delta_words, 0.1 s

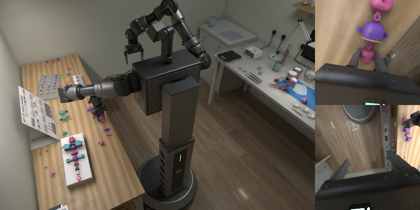R -169 882 1437, 0 100 0, -89 0 -46, 110. L -446 1281 1237, 0 100 0, 73 0 68, 40. Base. Camera 1299, 0 68 73, 100 0 0

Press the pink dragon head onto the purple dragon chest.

R right 0 L near 1 tipaway 0 open 15 B500500500
